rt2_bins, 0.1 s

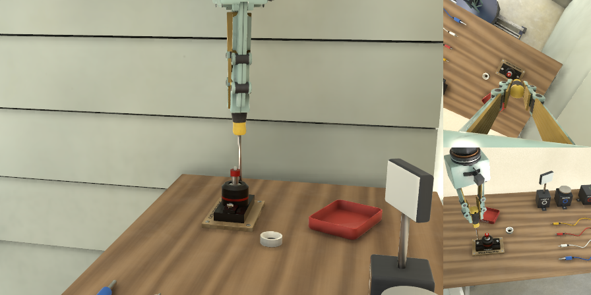R 772 -422 1063, 0 0 -100, 94 34 0, 30. Camera -237 -620 1234, 94 21 -25, 22 -98 0

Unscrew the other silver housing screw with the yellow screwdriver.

0 129 128 128 128 127 97 224
